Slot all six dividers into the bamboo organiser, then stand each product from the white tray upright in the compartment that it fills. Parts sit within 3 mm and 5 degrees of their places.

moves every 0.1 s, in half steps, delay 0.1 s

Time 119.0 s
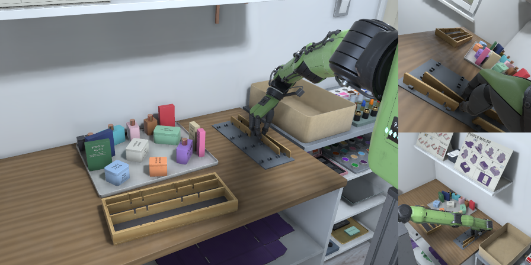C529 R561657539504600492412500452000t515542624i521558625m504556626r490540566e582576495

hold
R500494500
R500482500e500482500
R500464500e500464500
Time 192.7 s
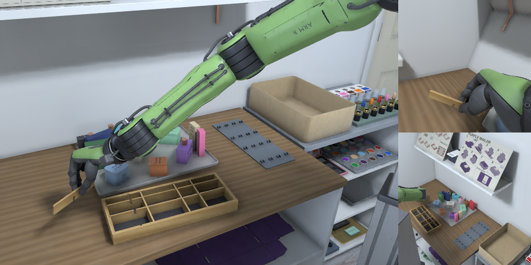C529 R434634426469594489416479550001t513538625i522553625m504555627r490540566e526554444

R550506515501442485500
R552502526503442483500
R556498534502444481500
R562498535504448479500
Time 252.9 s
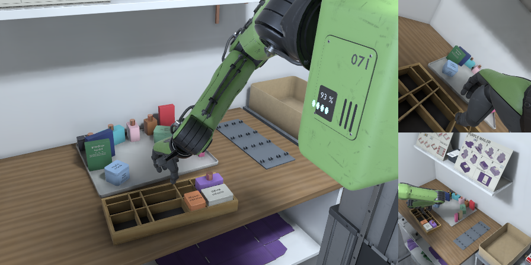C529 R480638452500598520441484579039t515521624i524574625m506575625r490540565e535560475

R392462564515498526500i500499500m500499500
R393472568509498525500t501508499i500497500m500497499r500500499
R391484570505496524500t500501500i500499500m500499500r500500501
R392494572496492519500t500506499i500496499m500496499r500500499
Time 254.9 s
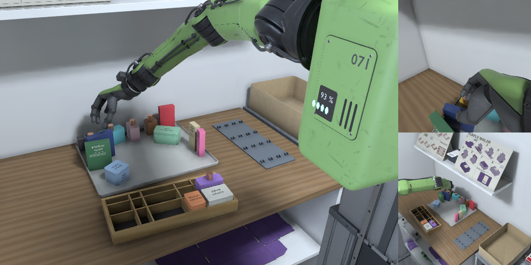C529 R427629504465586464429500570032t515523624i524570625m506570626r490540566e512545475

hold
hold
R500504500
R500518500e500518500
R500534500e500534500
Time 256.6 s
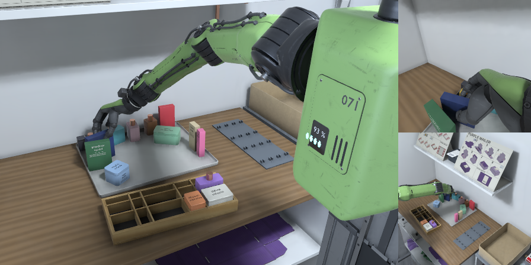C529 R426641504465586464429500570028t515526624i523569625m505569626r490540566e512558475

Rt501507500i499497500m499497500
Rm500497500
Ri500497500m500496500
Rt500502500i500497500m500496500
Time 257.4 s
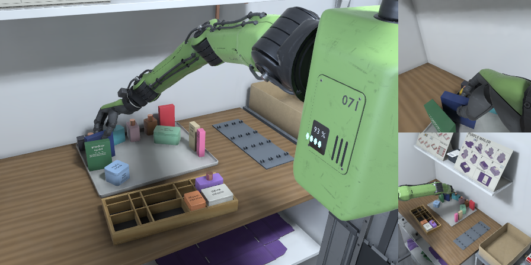C529 R426641504465586464429500570016t516533625i521565626m503564627r490540566e512558475

Rt499511497m501494497
hold
R502492500e500490500
R502478500e500478500
R500462500e500462500
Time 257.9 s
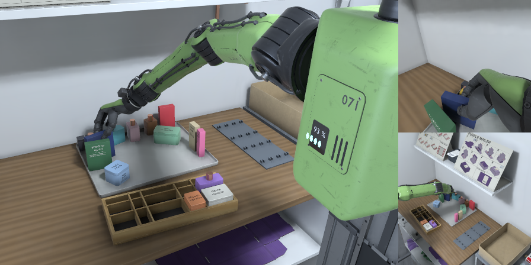C529 R426641504465586464429500570016t516534624i521565626m504564626r490540566e512557475

R500450498e496452501
R502442498e494446499
R502446498e496448501
R504450497e498452500
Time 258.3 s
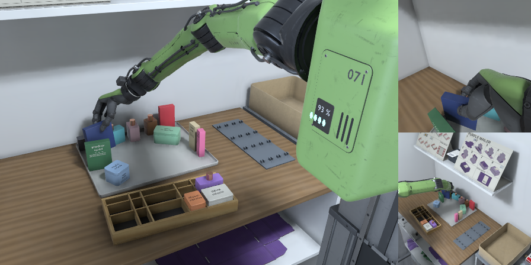C529 R426631504466586463428501570016t516534624i521565626m504564626r490540566e511548475

R504450497502502502500e498452500
R504452499e500454500
R504450497e500454500
R504454497e500456500
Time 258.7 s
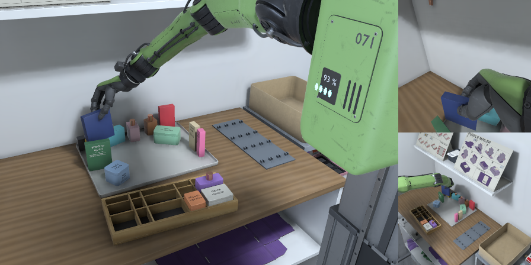C529 R426621504466587464429501570016t516534624i521565626m504564626r490540566e511537475

R504462497e504462499
R504476497e504478501
hold
hold
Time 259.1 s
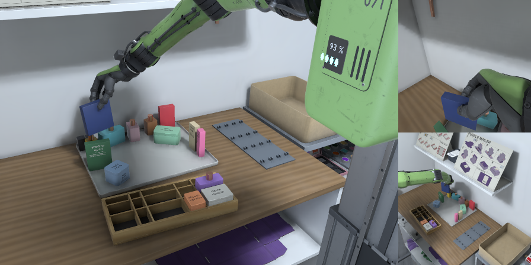C529 R427614504465587464429500570016t516534624i521565626m504564626r490540566e512530475

R498500500
hold
hold
B497500500
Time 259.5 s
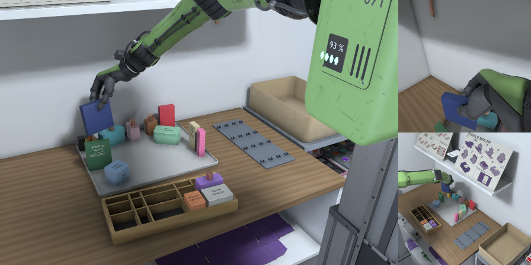C529 R426614504465587464429500570016t516534624i521565626m504564626r490540566e512530475

B488500500
B475500500
B461500500
B450500499
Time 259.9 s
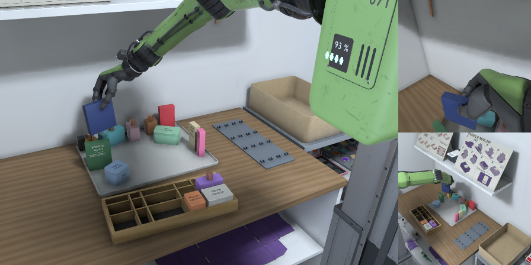C529 R430614506465587465429500570016t516534624i521565626m504564626r490540566e516530477

B442500499
B438500499
B437500500
B440500500
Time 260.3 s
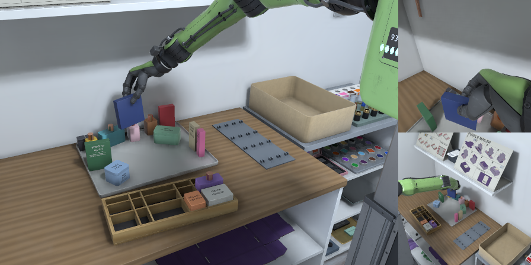C529 R453614516465587465429500570016t516534624i521565626m504564626r490540566e538530487

B446500500
B456500499
B468500499
B481500500
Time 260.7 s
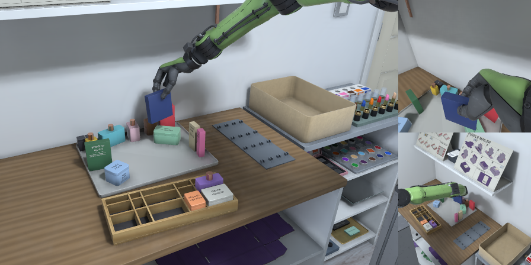C529 R474613526464586464429500571016t516534624i521565626m504564626r490540566e559530496

hold
hold
hold
hold
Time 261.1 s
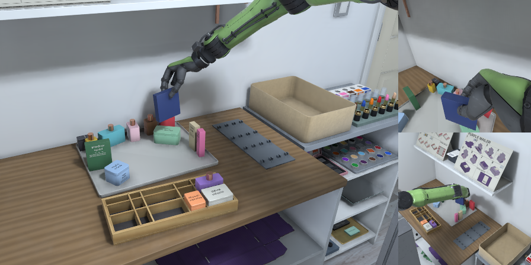C529 R478614528465586464429500571016t516534624i521565626m504564626r490540566e563530498

hold
R499508486500502502500
R491522465501506504500
R484534438501510506500
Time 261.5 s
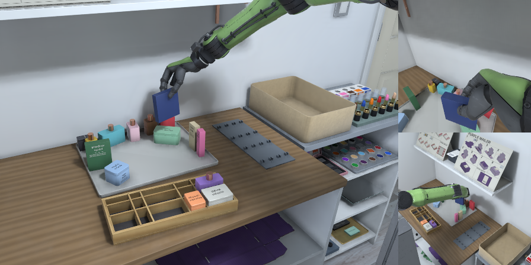C529 R478614527464586465429500571016t516534624i521565626m504564626r490540566e563530498

R481538416503512506500
R484534397503514506500
R486524389501514506500
R489512384501514506500
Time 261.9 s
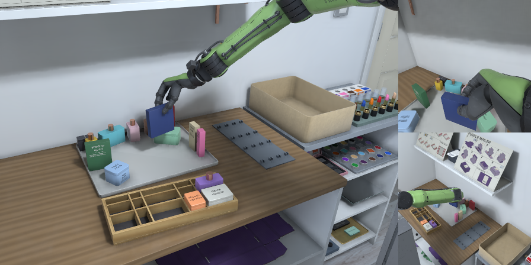C529 R474622511458585470436496577016t516534624i521565626m504564626r490540566e566536498

R493500381501516504500
R499486380501514504500
R504476383498514502500
R511464388498514502500
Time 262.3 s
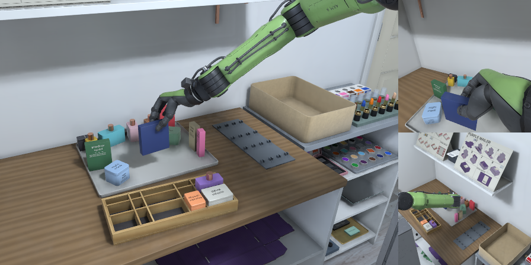C529 R472622486452584475445493583016t516534624i521565626m504564626r490540566e569545495

R517456391498512500500
R524452402498512498500
R526452415498510498500
R523460439498508498500
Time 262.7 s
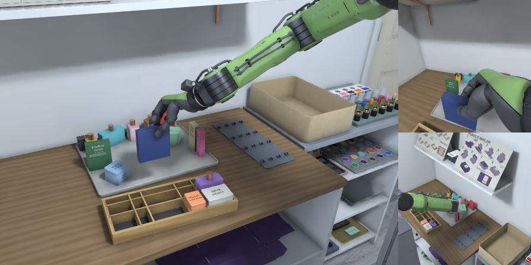C529 R476613463449583479453494588016t516534624i521565626m504564626r490540566e571553491

R517472460
R508488480
hold
hold
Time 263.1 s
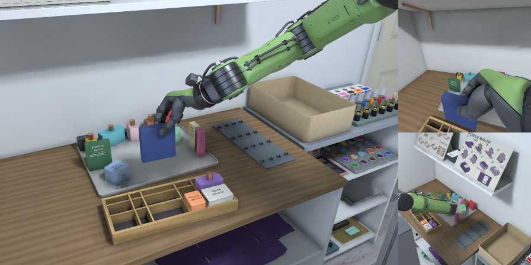C529 R480607454449584480457495590016t516534624i521565626m504564626r490540566e571557488

hold
hold
hold
R502502500
R502514500e500518498
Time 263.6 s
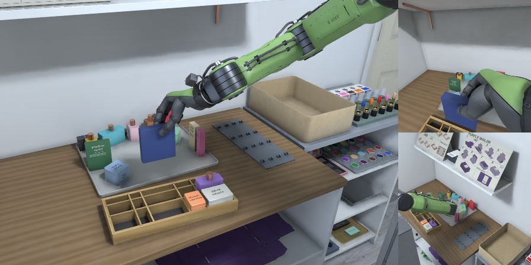C529 R479607454449584480456495590016t516534624i521565626m504564626r490540566e571558488

R500530500e500534498
R500546498e501548496
R500554498e503554495
R502552498e501552496
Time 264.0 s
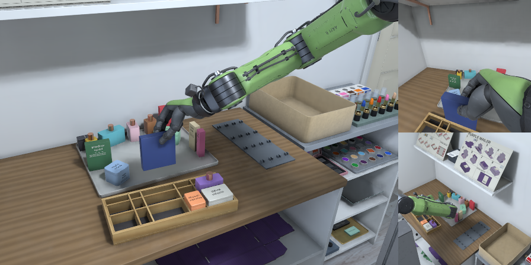C529 R479615454449584480456495590016t516534624i521565626m504564626r490540566e571563488

R502548500e502548498
R502544500e500546498
R500546500e500548498
R500544498e500548498
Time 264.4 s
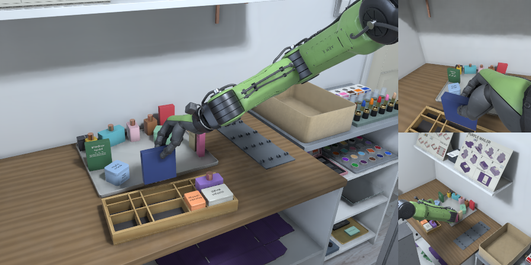C529 R480625454450584480456496590016t516534624i521565626m504564626r490540566e571574488

R502536498e498542500
R502522498e496528503
hold
R500500500500502500500
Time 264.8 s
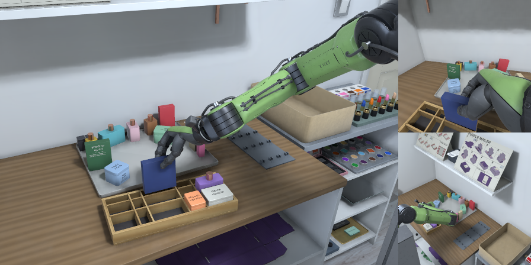C529 R480632454449584480456495590016t516534624i521565626m504564626r490540566e571582488

hold
R500500500500500500500
hold
R500498500
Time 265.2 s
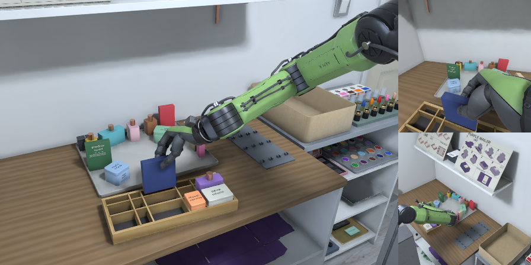C529 R479632454449584480457495590016t516534624i521565626m504564626r490540566e571583488

R496496501
R496494501500500502500
hold
R500498500
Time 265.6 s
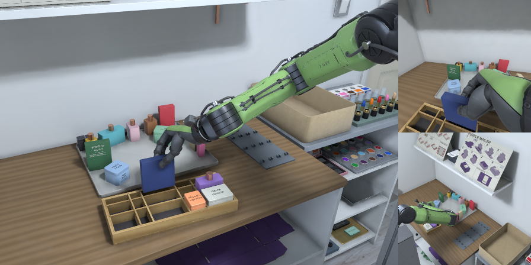C529 R479631454448583480457495590016t516534624i521565626m504564626r490540566e571582488

hold
hold
R500498498
R500496498
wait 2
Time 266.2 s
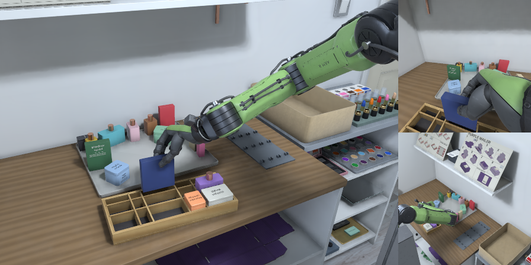C529 R479631454448583480457494590016t516534624i521565626m504564626r490540566e570582488

hold
R500504500
R500514500e500514500
R500522500e500524500
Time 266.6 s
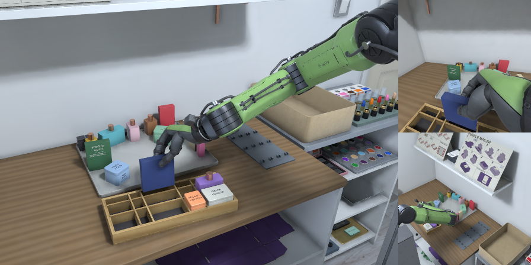C529 R479631454448583480457495590016t516534624i521565626m504564626r490540566e570582488

R502522500e498524502
hold
hold
R500498500
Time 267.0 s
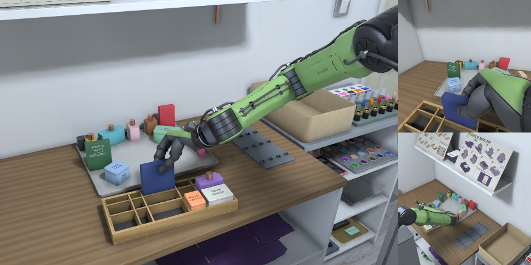C529 R479635454448583480457494590016t516534624i521565626m504564626r490540566e570586488

hold
hold
R500502500
R500510498e500514500
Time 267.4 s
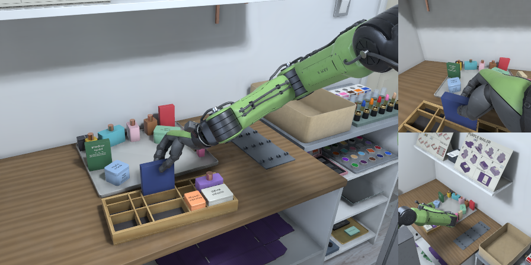C529 R479635454448583480457494590016t516534624i521565626m504564626r490540566e570586488

R500524498e500528500
R502534500e500536500
R502528500e500530500
R500514500e500516500
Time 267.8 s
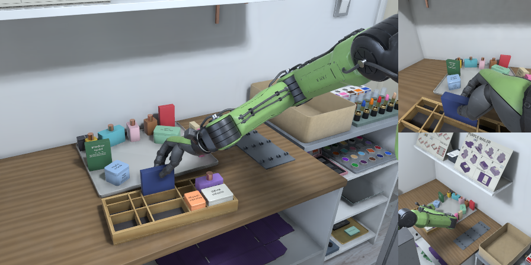C529 R479640454448583480457494590016t516534624i521565626m504564626r490540566e570591488

hold
R500500500
hold
hold
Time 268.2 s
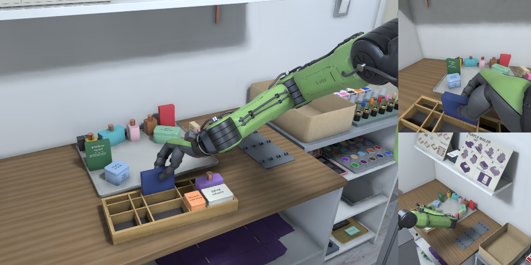C529 R479641454448583480457494590015t516534624i521565626m504564626r490540566e570592488

Rt498494500i500502500m500503500
Rt499495499i500504500
Rt499495499
Rt499493500i500502500m500504500
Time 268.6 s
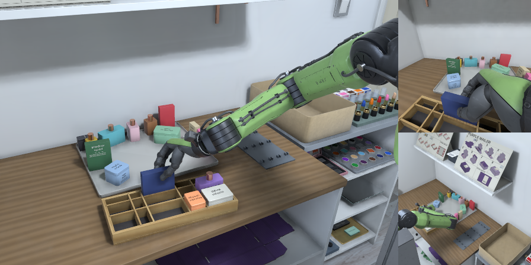C529 R479641454448583480457494590022t515530624i521567626m504566626r490540566e570592488

Rt498496501m500502500
Rt498498500
Rt499501500i500500499
hold
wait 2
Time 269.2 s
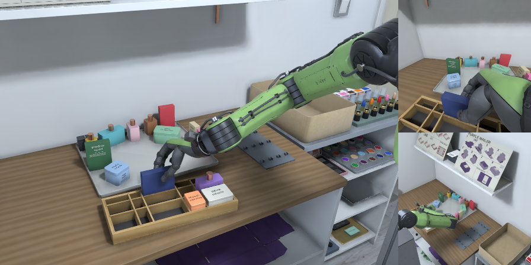C529 R479641454448583480457494590027t513526624i521568625m504568626r490540566e570592488

R500496500
R500484500e500484500
R500466500e500466500
R500450500e498452500
